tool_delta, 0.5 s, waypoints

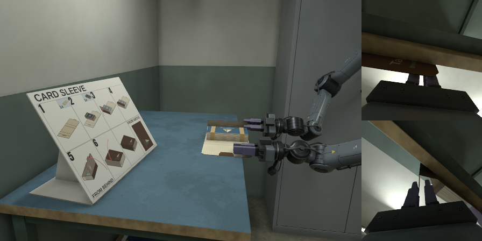R 296 318 1126, -98 0 17, -11 75 -66, 19. L 201 336 874, -99 0 17, -17 1 -99, 15. Base. Camera 359, 0 26 97, 100 0 0

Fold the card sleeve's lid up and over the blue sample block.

R510485492500500573510 L489499445500500448513
